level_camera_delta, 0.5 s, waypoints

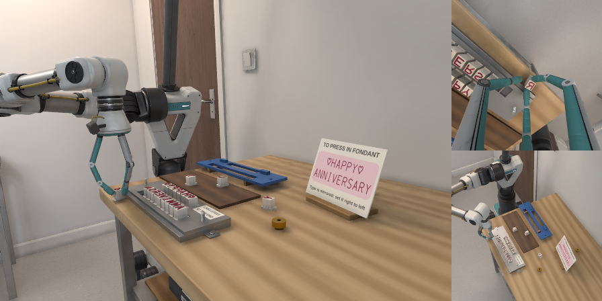R -283 237 776, 0 100 0, -75 0 67, 26, tips 0 -18 200, 18 10 199, -17 9 200. Camera 268, -1 19 98, 100 4 0

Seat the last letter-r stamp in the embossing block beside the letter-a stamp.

R510453501497448497499t500500500i499500500m500500500
